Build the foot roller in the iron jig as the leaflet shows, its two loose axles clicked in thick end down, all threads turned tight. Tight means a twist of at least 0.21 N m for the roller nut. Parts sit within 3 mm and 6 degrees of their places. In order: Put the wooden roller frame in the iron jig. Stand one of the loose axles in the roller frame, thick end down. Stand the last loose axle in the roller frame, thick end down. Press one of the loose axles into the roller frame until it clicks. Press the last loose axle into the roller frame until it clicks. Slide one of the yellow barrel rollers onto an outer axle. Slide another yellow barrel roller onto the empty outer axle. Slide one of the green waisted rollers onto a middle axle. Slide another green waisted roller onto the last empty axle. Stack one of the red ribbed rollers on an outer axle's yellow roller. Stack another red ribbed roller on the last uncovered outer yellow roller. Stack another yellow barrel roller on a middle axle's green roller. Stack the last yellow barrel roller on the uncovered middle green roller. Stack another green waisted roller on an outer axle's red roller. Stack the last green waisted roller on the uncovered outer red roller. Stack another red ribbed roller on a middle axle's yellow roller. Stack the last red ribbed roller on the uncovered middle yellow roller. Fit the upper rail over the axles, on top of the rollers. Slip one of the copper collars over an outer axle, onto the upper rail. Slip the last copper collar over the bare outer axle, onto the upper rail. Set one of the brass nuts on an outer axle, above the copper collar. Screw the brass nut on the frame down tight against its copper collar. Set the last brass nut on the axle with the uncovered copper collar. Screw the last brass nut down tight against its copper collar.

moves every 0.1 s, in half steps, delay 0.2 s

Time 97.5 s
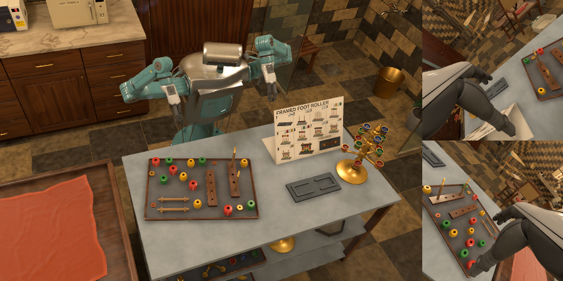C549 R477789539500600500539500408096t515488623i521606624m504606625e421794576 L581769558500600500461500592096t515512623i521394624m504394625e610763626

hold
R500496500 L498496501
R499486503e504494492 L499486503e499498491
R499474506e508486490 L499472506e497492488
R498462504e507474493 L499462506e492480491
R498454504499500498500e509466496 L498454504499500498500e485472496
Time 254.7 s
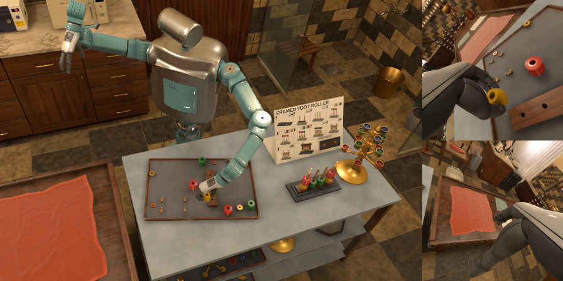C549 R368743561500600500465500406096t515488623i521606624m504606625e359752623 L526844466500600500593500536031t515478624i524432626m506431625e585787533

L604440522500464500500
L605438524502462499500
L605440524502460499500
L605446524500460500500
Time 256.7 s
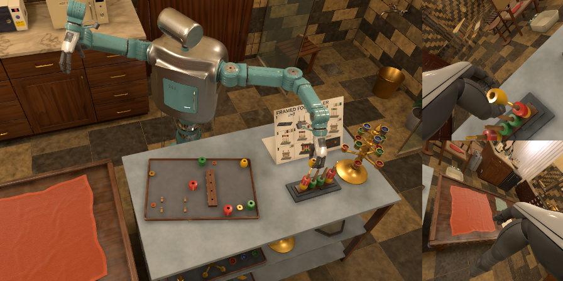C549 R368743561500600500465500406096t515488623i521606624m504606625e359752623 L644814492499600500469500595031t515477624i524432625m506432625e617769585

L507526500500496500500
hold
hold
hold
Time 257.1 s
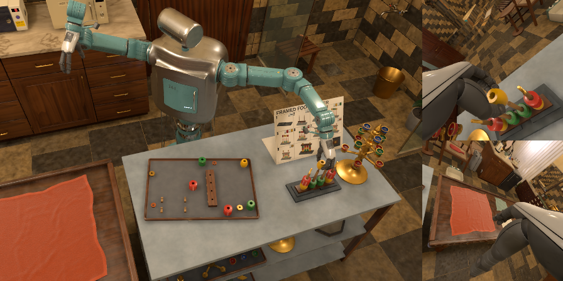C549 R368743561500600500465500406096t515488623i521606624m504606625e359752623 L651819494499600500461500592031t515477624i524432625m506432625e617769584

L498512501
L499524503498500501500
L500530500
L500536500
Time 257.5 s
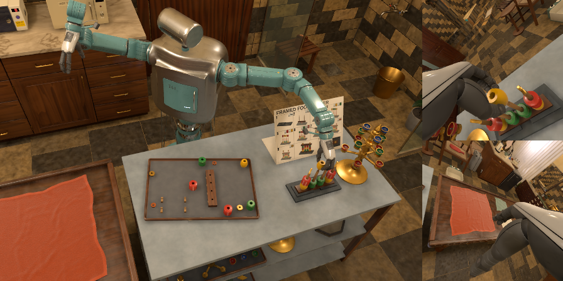C549 R368743561500600500465500406096t515488623i521606624m504606625e359752623 L651821494500600500461500592031t515477624i524432625m506432625e617769584

L500552500
L500568500
L500578500
L500576500
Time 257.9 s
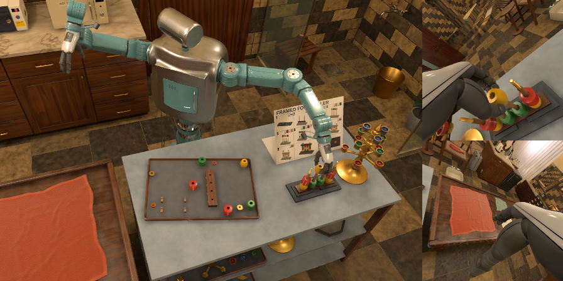C549 R368743561500600500465500406096t515488623i521606624m504606625e359752623 L651831494499600499461500592031t515477624i524432625m506432625e617771583

L500560500
L500540500
L500520500
Lt503480495
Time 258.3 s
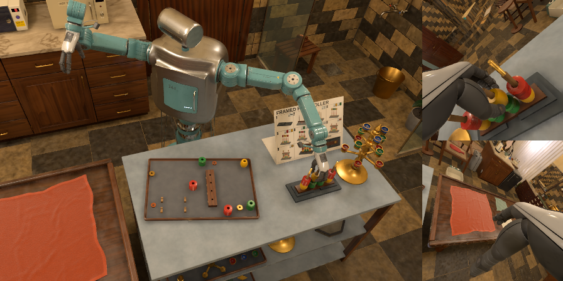C549 R368743560500600500465500406096t515488623i521606624m504606625e359752623 L651845494499600499461500592031t515477624i524432625m506432625e617773579

hold
hold
Lt502485496i499508498m500506498
L500498500t501495499i500503499m500502499
Lt500501500i500499500m500499500
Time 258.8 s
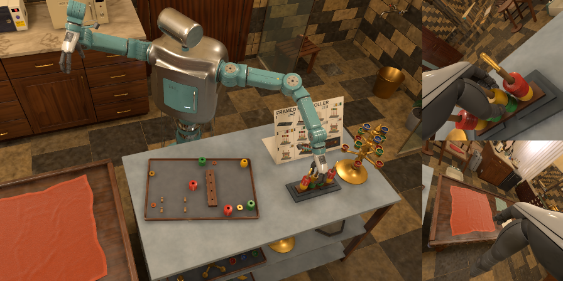C549 R368743561500600500465500406096t515488623i521606624m504606625e359752623 L651847494499600499461500592031t515478624i524432625m506432625e617773579

Lt500501500i500499500m500499500
L500498500t500502500i500498500m500498500
L500492500t500502500i500498500m500498500
L500474500t500505500i500493500m500494500e502500513
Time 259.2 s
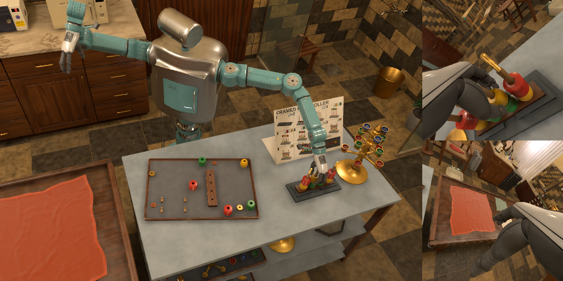C549 R368743561500600500465500406096t515488623i521606624m504606625e359752623 L651846494499600499461500592036t515480624i524430625m506430625e617773579

L500452500t500510500i500488500m500489500e503500519
L500418500m500489500
L498390501500502500500t500506500
L491378504500508500500
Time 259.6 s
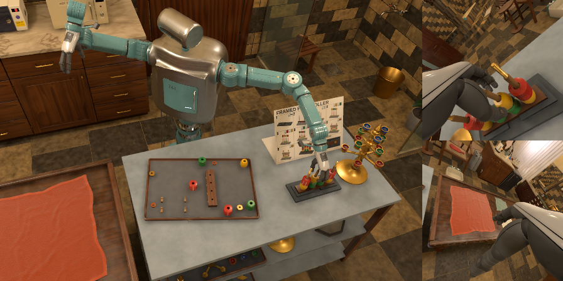C549 R368743561500600500465500406096t515488623i521606624m504606625e359752623 L651836494499600499461500592053t515488624i524420625m507420625e617772583

L478388507500516500500
L450436519501536502500
L422484531501556502500
L411512536500566500500
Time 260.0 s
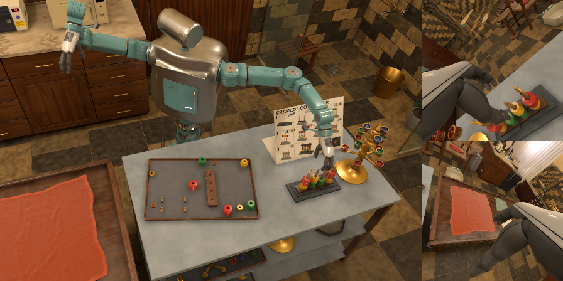C549 R368743561500600500465500406096t515488623i521606624m504606625e359752623 L645815496499600499474500597058t515490624i524417625m507417625e618769588

L406522536500568500500
L405526535501568502500
L405528535501568502500
L405534535501568502500e500524514
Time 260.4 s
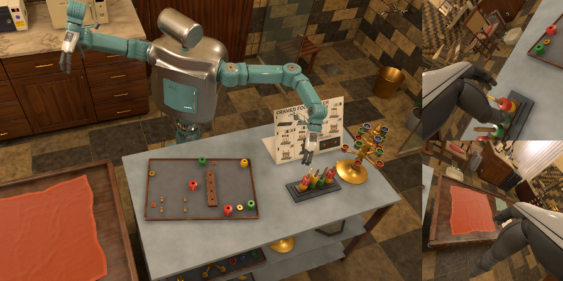C549 R368743561500600500465500406096t515488623i521606624m504606625e359752623 L626818504500600500523500597058t515490624i524417625m507417625e618771596

L406538536501568502500e501524504
L406544536501568502500e500520500
L406548536501568502500
L405552535501568502500
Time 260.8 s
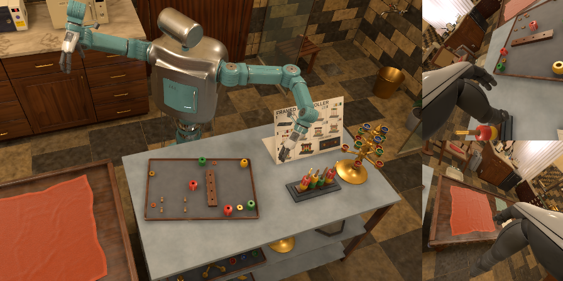C549 R368743561500600500465500406096t515488623i521606624m504606625e359752623 L606825512500600500567500575058t515490624i524417625m507417625e618775598

L406558536500568500500
L406560536500568500500
L408560535501568502500
L410562534501566502500
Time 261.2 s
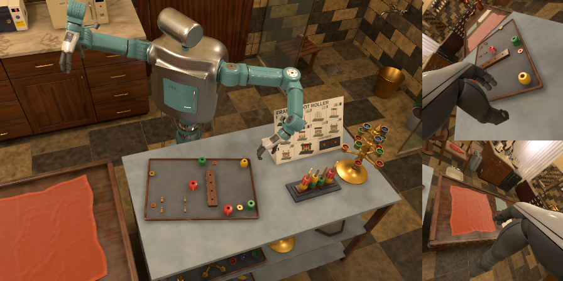C549 R368743561500600500465500406096t515488623i521606624m504606625e359752623 L583839520501600500596499526058t515490624i524417625m507417625e618777593

L416562532500560500500
L442556522500542500500
L472546512501522502500
L492528506
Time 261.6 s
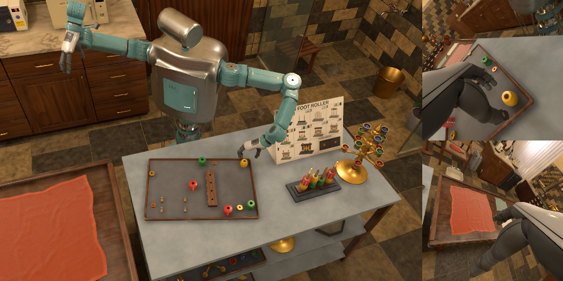C549 R368743560500600500465500406096t515488623i521606624m504606625e359752623 L569850526501600500600499491058t515490624i524417625m507417625e617777581

L498510501
hold
hold
Lt500496500i499503500m500502500
Lt500494500i499505500m500505500
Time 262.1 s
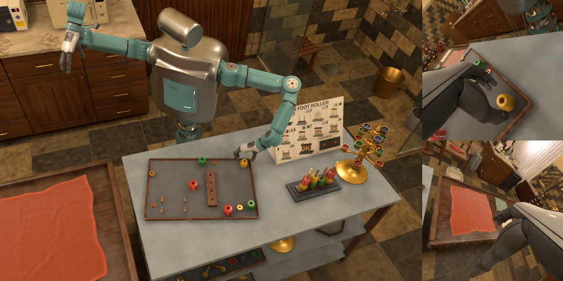C549 R368743561500600500465500406096t515488623i521606624m504606625e359752623 L568853526500600500599500487058t515490624i524417625m507417625e617777579

Lt500494500
Lt500495500i500505500m500504500
Lt500496500i500505500m500504500
Lt500496500i500505500m500504500
Lt500496500i500505500m500504500
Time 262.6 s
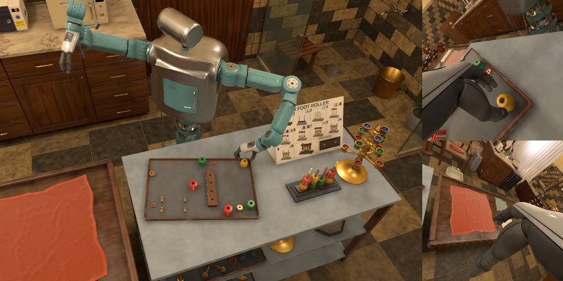C549 R368743561500600500465500406096t515488623i521606624m504606625e359752623 L568853526500600500599500488046t515484624i524423625m506422625e617777579

Lt500496500i500505500m500504500
Lt500496500i500505500m500504500
Lt500496500i500505500m500504500
Lt500496500i500505500m500504500
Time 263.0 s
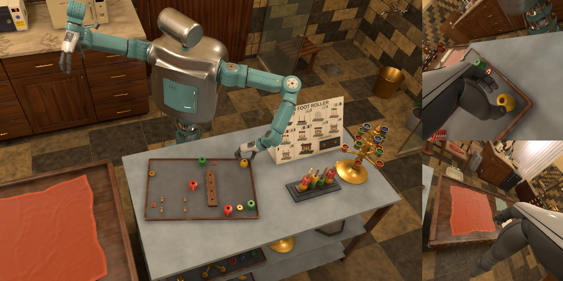C549 R368743561500600500465500406096t515488623i521606624m504606625e359752623 L568853526500600500599500488035t515479624i524430625m506428625e617777579

Lt500496500i500505500m500504500
Lt500496500i500505500m500504500
Lt500496500i500505500m500504500
Lt500495500i500505500m500504500
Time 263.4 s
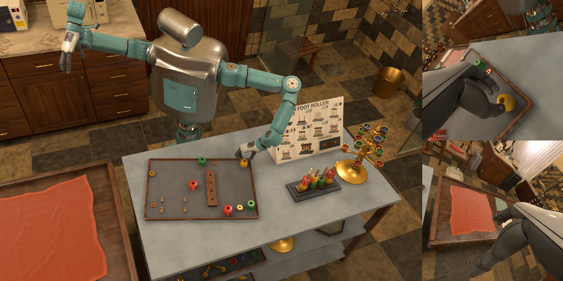C549 R368743561500600500465500406096t515488623i521606624m504606625e359752623 L568853526500600500599500488027t515475624i524435625m506432625e617777579

Lt500495500i500505500m500504500
Lt500495500i500505500m500504500
Lt500496500i500506500m500504500
Lt500495500i500506500m500504501
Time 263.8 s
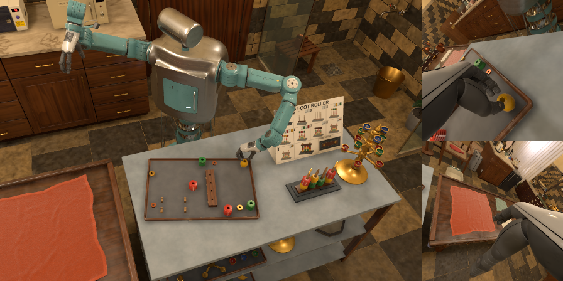C549 R368743561500600500465500406096t515488623i521606624m504606625e359752623 L568853526500600500599500488016t516470624i524441626m506437625e617777579

Lt500495500i500506500m500504501
Lt499495500m500505500
Lt499495500m500506500
L500502500t500495500m500506500
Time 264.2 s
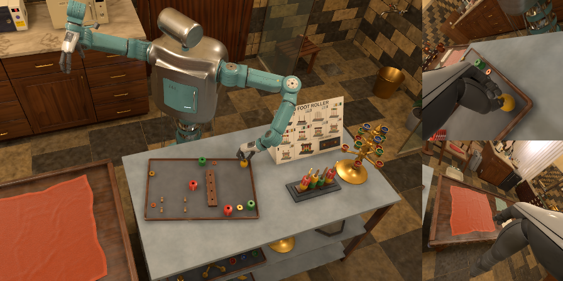C549 R368743561500600500465500406096t515488623i521606624m504606625e359752623 L568853526500600500599500488005t516464625i524447626m506441626e617777579

L500516500t500495500m500506500
L498532501t500497499i500502499m500502499e499506488
L497538499t501491497i499505498m500504498e494506484
L500542500t501484494i498508497m499506496e494504484
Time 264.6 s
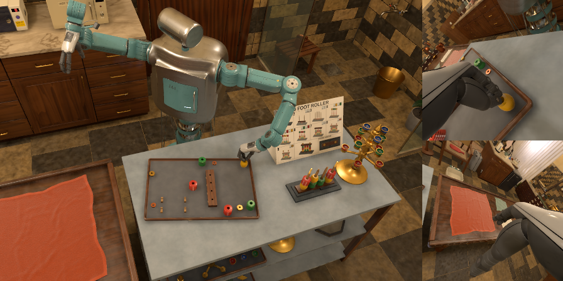C549 R368743561500600500465500406096t515488623i521606624m504606625e359752623 L568856526500600501599500488000t515459625i524449626m506448626e616778578

L501544502t501480492i497509496m499508495e493504483
Lt501480492m499507496e497506488
L501504494500500500500
hold
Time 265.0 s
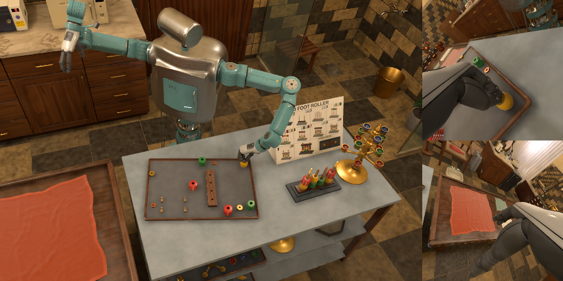C549 R368743561500600500465500406096t515488623i521606624m504606625e359753623 L568856526501600500599499488000t516458624i523451625m506452623e616778577

L499504496499500503500
hold
hold
L503492505t502485494i498507497m500503498
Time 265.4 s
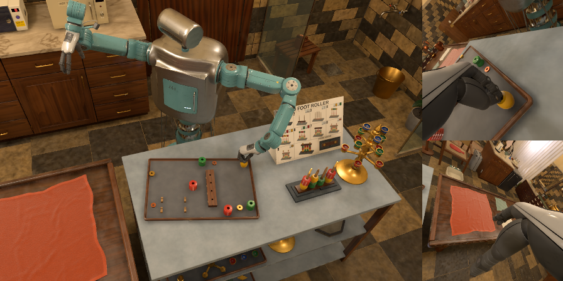C549 R368743561500600500465500406096t515488623i521606624m504606625e359753622 L567856525501600500599499488000t515456623i523451625m506452623e616778577

L504482509t501500498i500495500m501491501
L501482509t500520501i502481501m501482502
Lt500528502i503471501m501472502
Lt499527502i500480500m500476502
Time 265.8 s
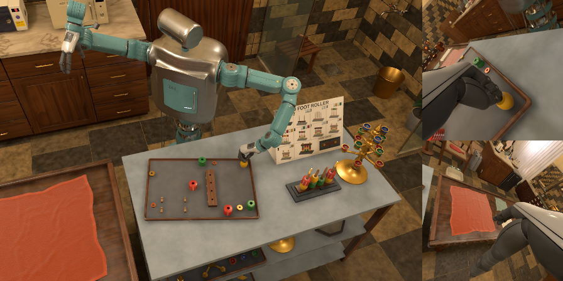C549 R368743561500600500465500406096t515488623i521606624m504606625e359753622 L568854527500600500599500488000t516456623i523448625m506448623e617778580

Li499486499
hold
Lm500498500
hold
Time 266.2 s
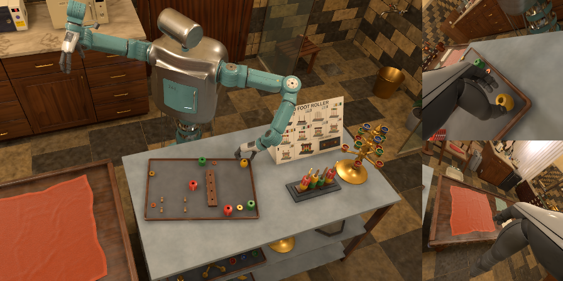C549 R368743561500600500465500406096t515488623i521606624m504606625e359753622 L568854527500600500599500488046t515484625i524423625m507422625e617778580

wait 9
L501502502
hold
hold
hold
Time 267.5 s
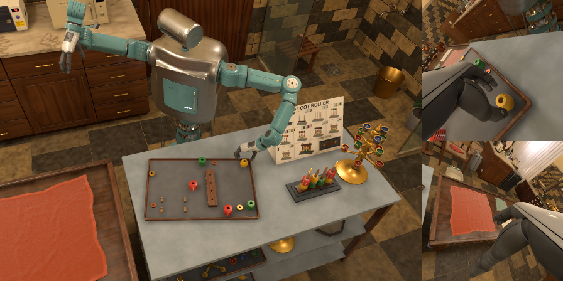C549 R368743561500600500465500406096t515488623i521606624m504606625e359753622 L568854527500600500599500488050t515486625i524421625m507421625e617778580

L498514497t500499500i500501500m500501500
L494530494
L497538495
L499536498
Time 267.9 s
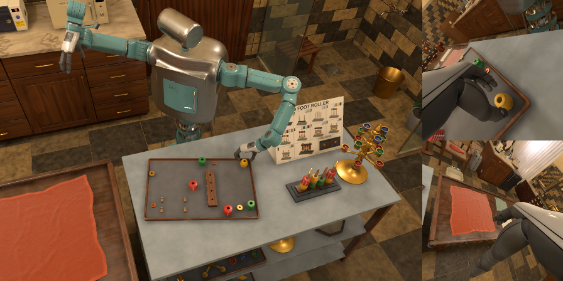C549 R368743561500600500465500406096t515488623i521606624m504606625e359753622 L568857526500600500599500488049t515485625i524421625m507421625e616778578

L500520500
L500506500
hold
hold
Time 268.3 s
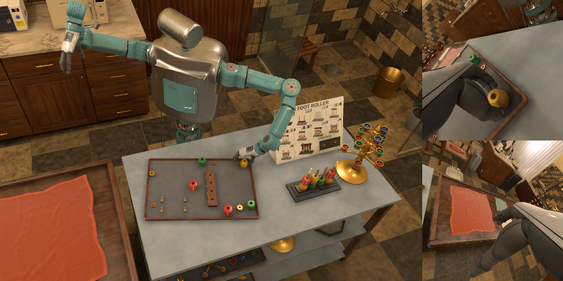C549 R368743561500600500465500406096t515488623i521606624m504606625e359753622 L567862526500600500599500488048t515485625i524422625m507422625e616778575

Lt500495500i500505500m500505500
hold
Lt500495500i500505500m500505500
Lt500495500i500505500m500505500
Lt500495500i500505500m500505500
Lt500495500i500505500m500505500
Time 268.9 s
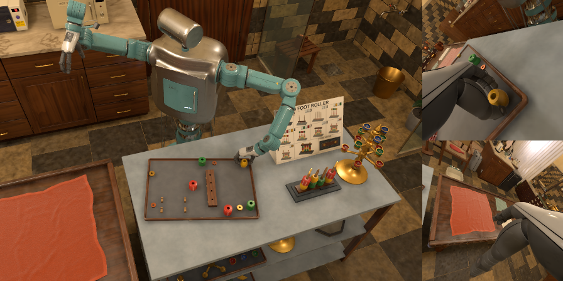C549 R368743561500600500465500406096t515488623i521606624m504606625e359753622 L567862526500600500599500488038t515480625i524427625m507427625e616778575

Lt500499500i500502500m500503500
Lt501492498i499502499m500503498
Lt501484496i499506498m500506497
Lt502478494i499509498m499509497
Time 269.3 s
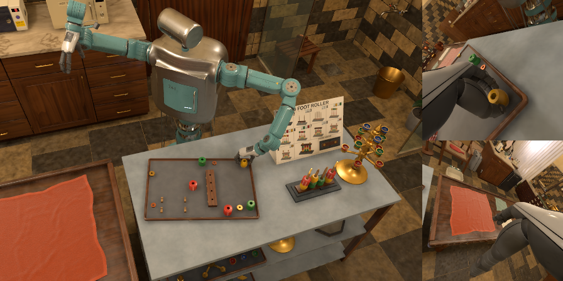C549 R368743561500600500465500406096t515488623i521606624m504606625e359753622 L567862526500600500599500488032t515477625i524430625m507431625e616778575

Lt501480495
Li499510498m499510497
hold
hold
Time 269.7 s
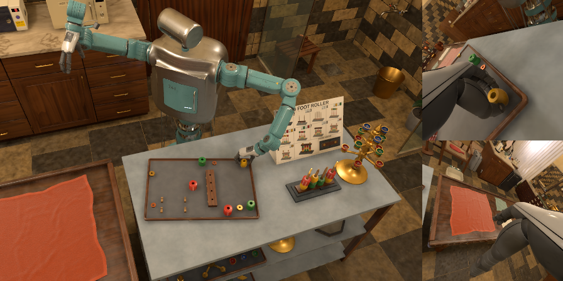C549 R368743561500600500465500406096t515488623i521606624m504606625e359753622 L567862526500600500599500488030t515475624i524430625m506431625e616778575

L500482500
L506460498501496502500
L532438491498480501500
L561426483500462500500
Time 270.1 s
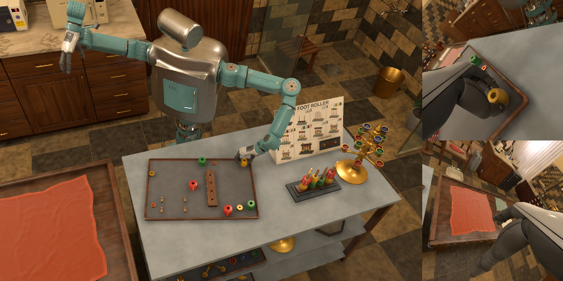C549 R368743560500600500465500406096t515488623i521606624m504606625e359753622 L568858526500600500599500489030t515475624i524430625m506431625e616778578

L579424478500450500500
L589428474500444500500
L595430473500442500500
L596430474500440500500e501498540
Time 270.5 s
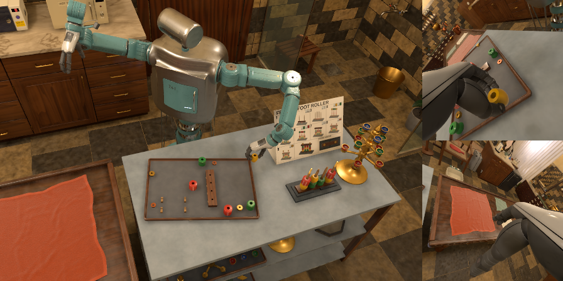C549 R368743561500600500465500406096t515488623i521606624m504606625e359753622 L583842521500600499597500523030t515475624i524430625m506431625e618776591

L596432474500440500500
L596438472500438500500
L598446470502438499500
L600456469502438499500
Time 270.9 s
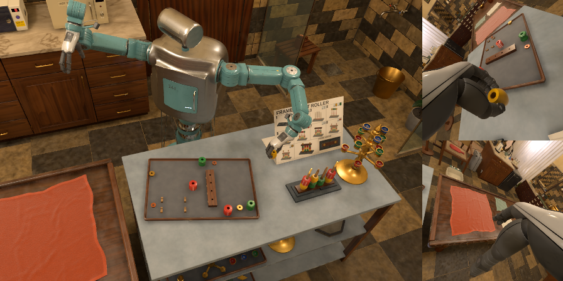C549 R368743561500600500465500406096t515488623i521606624m504606625e359752623 L604827516499600500577501563030t515475624i524430625m506431625e618775599

L601466471500436500500
L601474471499436498500
L598484470499438498500
L598492470499438498500
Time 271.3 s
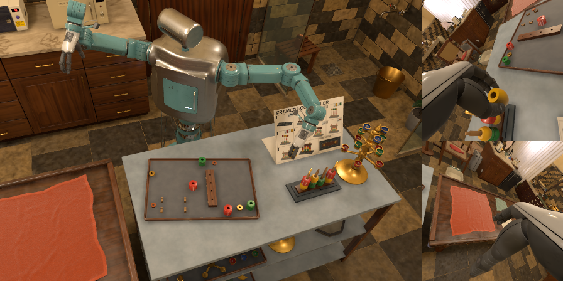C549 R368743561500600500465500406096t515488623i521606624m504606625e359753623 L626819509499600500540500592030t515475624i524430625m505431625e618772598

L600498469501436497500
L600500469501436497500
L598502470499438498500
L590504473499442498500
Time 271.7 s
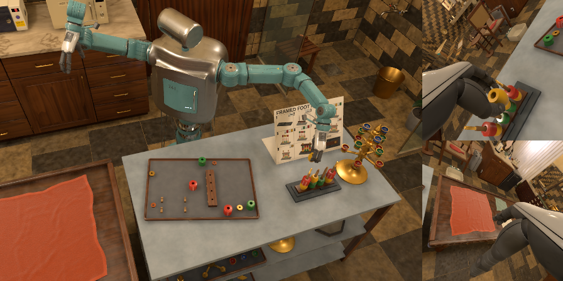C549 R368743561500600500465500406096t515488623i521606624m504606625e359752623 L650818502499600500488500599030t515475624i524430625m505431625e618769592

L566510480502458499500
L539516486501476497500
L517512493501488497500
hold
